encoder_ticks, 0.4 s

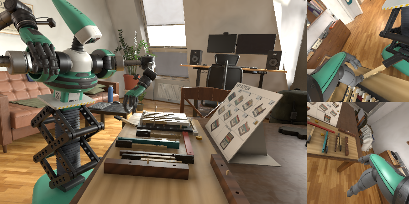R joints 119 98 -70 123 -88 87 -154, 418 -384 304, 1 0 -100, 100 -1 1, 96, tips 15 -12 123, 21 106 124, 4 106 125, -13 107 122, -28 104 102. L joints 112 51 -106 111 126 -56 -60, 427 67 90, -1 -3 -100, 26 96 -3, 25, tips 15 -27 124, 24 -67 126, 6 -67 125, -10 -40 66, -22 -39 60. Torso joints 166. Base. Camera 1084 -758 352, -52 83 -20, 84 54 5
3404,3166,1252,3453,1044,3041,298,96,15,-12,123,21,106,124,4,106,125,-13,107,122,-28,104,102,3324,2630,840,3310,3478,1415,1369,25,15,-27,124,24,-67,126,6,-67,125,-10,-40,66,-22,-39,60,166,0,0,2048

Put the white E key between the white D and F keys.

3404,3166,1252,3452,1044,3041,297,96,15,-12,123,21,106,124,4,106,125,-13,107,122,-28,104,102,3272,2619,835,3294,3456,1432,1321,25,15,-27,124,24,-67,126,6,-67,125,-10,-40,65,-21,-39,60,167,0,0,2048
